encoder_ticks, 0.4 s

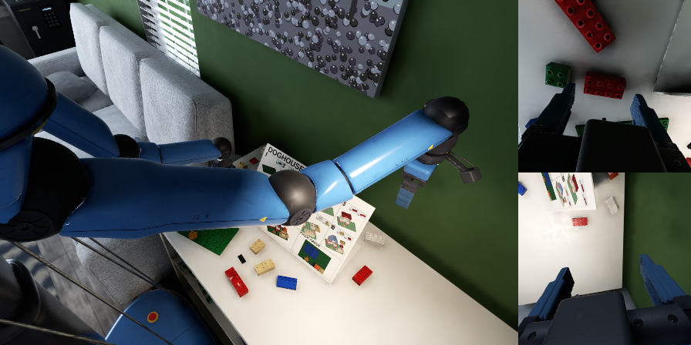R joints 18 57 55 3 -103 -115, 718 -414 423, 17 0 -99, 98 13 17, 94. L joints -9 22 52 0 -74 11, 540 140 57, 0 0 -100, 3 -100 0, 79. Torso joints 800. Base. Camera 126 -548 978, 45 53 -72, 76 -65 0
2256,2696,2675,2083,879,739,94,1942,2300,2640,2050,1203,2171,79,800,0,0,2048

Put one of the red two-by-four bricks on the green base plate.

2256,2696,2676,2083,879,739,94,1939,2333,2523,2044,1286,2176,79,800,0,0,2048
